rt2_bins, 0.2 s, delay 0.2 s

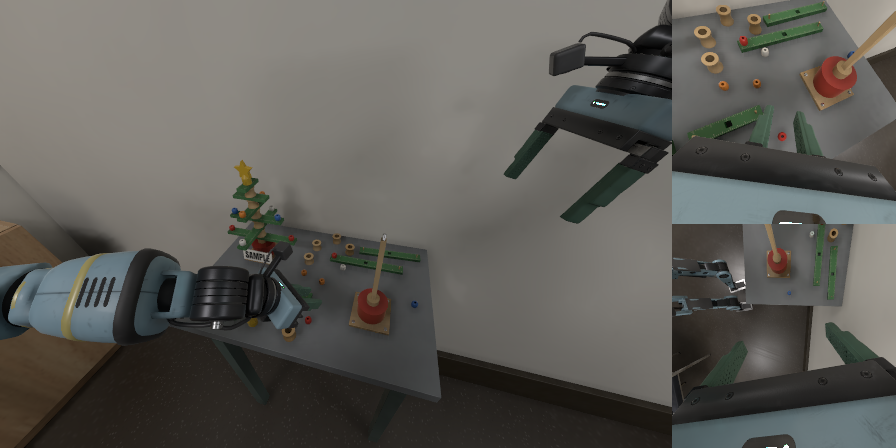R 492 -296 1139, 0 26 -97, 100 0 0, 110. L 494 55 869, 45 -52 -72, -76 -65 -1, 29. Base. Head 0 38. Camera 209 0 1298, 79 0 -62, 0 -100 0

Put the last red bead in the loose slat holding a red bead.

0 128 128 128 128 128 128 0 127 128 127 127 128 128 187 128 128 128 128 128
